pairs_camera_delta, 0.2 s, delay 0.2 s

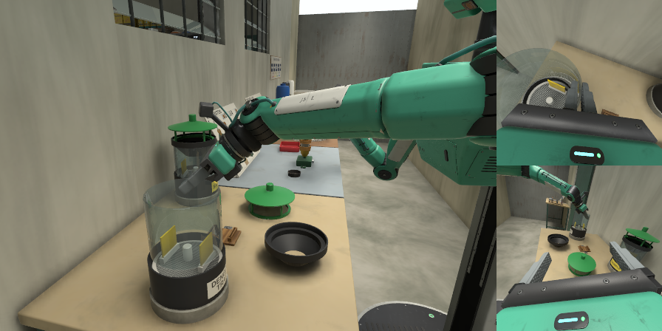R 263 -174 1072, -52 34 -78, -80 -52 31, 110. L -127 43 613, -75 61 24, 4 -31 95, 7. Base. Camera 1290, -1 -95 -32

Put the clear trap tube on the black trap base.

R: position x=+0 y=+0 z=+0 rotation rx=+0.0 ry=+0.0 rz=+0.1 | L: position x=-1 y=+8 z=+3 rotation rx=-0.1 ry=+0.3 rz=-0.2 grip=-7 | base forward=+0 left=+0 turn_left=+0.0
